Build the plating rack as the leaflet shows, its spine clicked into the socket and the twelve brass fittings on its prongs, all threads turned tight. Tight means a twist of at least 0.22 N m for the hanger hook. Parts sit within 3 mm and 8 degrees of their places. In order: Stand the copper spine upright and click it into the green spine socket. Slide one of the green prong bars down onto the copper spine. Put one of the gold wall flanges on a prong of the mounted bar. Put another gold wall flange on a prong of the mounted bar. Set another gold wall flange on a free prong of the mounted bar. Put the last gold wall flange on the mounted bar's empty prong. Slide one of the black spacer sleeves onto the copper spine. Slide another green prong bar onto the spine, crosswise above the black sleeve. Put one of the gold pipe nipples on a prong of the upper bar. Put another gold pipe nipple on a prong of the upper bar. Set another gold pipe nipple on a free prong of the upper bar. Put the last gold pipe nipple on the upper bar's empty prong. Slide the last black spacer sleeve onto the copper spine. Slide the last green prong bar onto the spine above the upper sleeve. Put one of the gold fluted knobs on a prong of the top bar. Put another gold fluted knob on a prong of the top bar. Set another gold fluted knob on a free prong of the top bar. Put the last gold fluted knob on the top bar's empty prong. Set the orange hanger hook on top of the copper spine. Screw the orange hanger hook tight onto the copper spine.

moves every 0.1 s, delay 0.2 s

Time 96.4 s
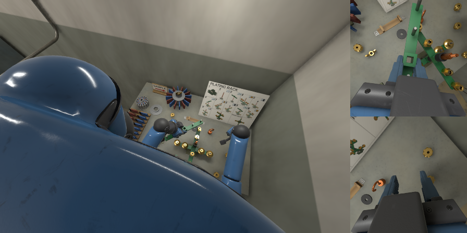C561 R597695311528594518556500417051e555653226 L513677319550584523542500409026e439645240

R537535488501513499500 L514490487500518500500
R529535491501512499500 L513490486500518500500
R517530494500508500500 L512490485500518500500
R508522497500505500500 L512490484500518500500
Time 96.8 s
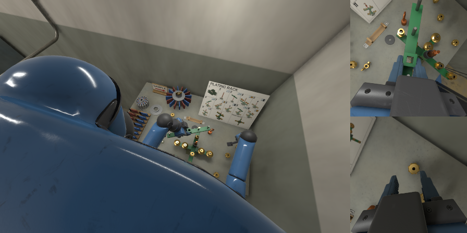C561 R616711306532594512535500406051e559652228 L520672313554584507513500401026e443649248

R502512499 L511490483500518500500
R500507499 L511489483500517499500
R499505499 L512490483500516499500
R499504500 L511494484499514500500
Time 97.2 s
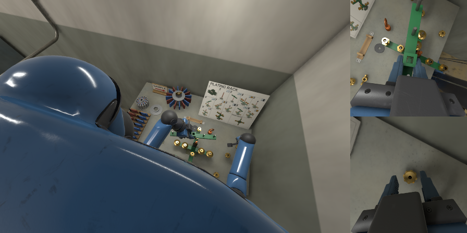C561 R618717305532594510530500405051e561652230 L525669307554584494488500401026e445650253

R500502500 L508498488499511500500
L505501492500507500500
R500500500 L502504496500503500500
L500504499
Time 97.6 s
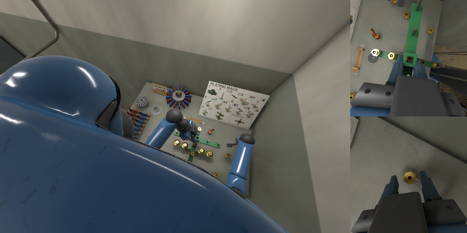C561 R618719305532594510531500405051e561652230 L529667301552584483470500405026e448652259

L499504500500501499500
L499503499
L500502499500500500500
hold
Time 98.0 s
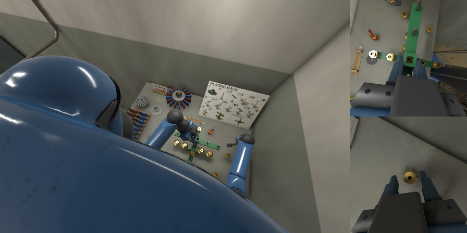C561 R618719305532594510531500405051e561652230 L529669300552584482467500406026e448652259

hold
hold
R500509499 L501500500
R500518499500500499500 L502501500
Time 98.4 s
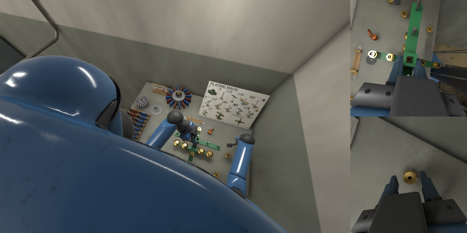C561 R618719305532594510531500405051e561652230 L530669300552584482467500405026e447652259

R500519499 L501503500
R499515499 L500506500
R500508499 L500510500
R500502500 L500512500500500499500
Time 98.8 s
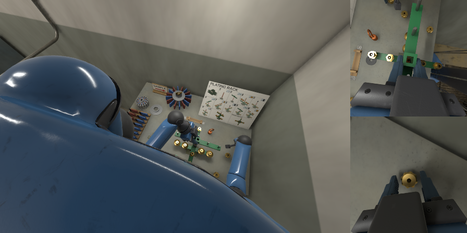C561 R618727305533594510531499405051e561651231 L530671300552584482467500405026e447652258

L499514499
L499515500
L500516500
L501517500
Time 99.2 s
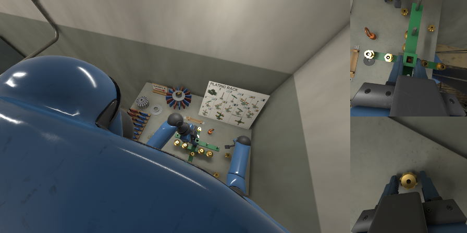C561 R618727305533594510531500405051e561651231 L530677300552583482467500406026e446651257

L500513500
L500509500
L500504500
hold
